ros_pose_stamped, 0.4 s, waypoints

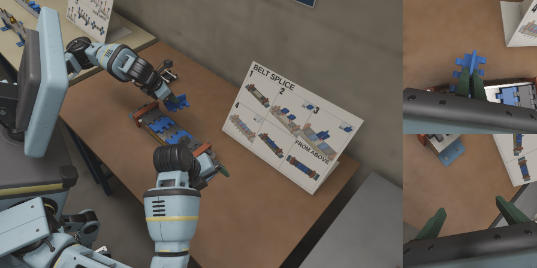R 532 -294 1040, 49 -4 -87, 86 -16 49, 100. L 615 110 1006, 54 -3 -84, -1 -100 2, 5. Base. Camera 292 -673 1789, 32 56 -76, 87 -49 0
right_pose: {position: {x: 0.5325, y: -0.2939, z: 1.0398}, orientation: {x: 0.741, y: 0.622, z: 0.181, w: 0.178}}
right_gripper: {position: 0.0996}
left_pose: {position: {x: 0.6148, y: 0.1100, z: 1.0056}, orientation: {x: 0.960, y: -0.004, z: 0.279, w: 0.014}}
left_gripper: {position: 0.0052}
base: {forward: 0.0000, left: 0.0000, turn_left: 0.000}

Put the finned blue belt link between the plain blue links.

right_pose: {position: {x: 0.5323, y: -0.2944, z: 1.0398}, orientation: {x: 0.740, y: 0.622, z: 0.182, w: 0.178}}
left_pose: {position: {x: 0.5576, y: 0.0316, z: 1.0050}, orientation: {x: 0.956, y: 0.091, z: 0.279, w: -0.023}}
left_gripper: {position: 0.0004}
base: {forward: -0.0002, left: 0.0000, turn_left: 0.000}
